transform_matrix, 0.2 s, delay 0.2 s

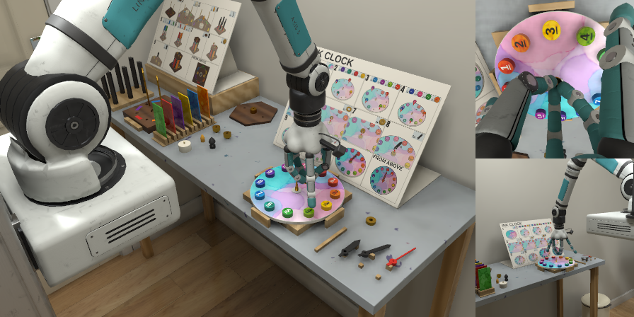R 563 30 82, 0 0 -100, -55 84 0, 3, tips 0 -9 146, 95 -31 143, 7 8 146, -6 8 146, -89 -29 145. Base. Camera -62 -584 721, 48 68 -55, 79 -61 -7
matrix: -0.837 -0.546 0.002 0.563 -0.546 0.837 -0.002 0.030 -0.001 -0.002 -1.000 0.082; gripper: 0.003; thumb: 0.000 -0.009 0.146; index: 0.095 -0.031 0.143; middle: 0.007 0.008 0.146; ring: -0.006 0.008 0.146; little: -0.089 -0.029 0.145
base: 0.000 0.000 0.000

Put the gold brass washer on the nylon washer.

matrix: -0.837 -0.547 0.001 0.560 -0.547 0.837 0.004 0.061 -0.003 0.003 -1.000 0.076; gripper: 0.000; thumb: 0.000 -0.004 0.143; index: 0.100 -0.032 0.139; middle: 0.003 0.005 0.144; ring: -0.002 0.004 0.144; little: -0.090 -0.029 0.145
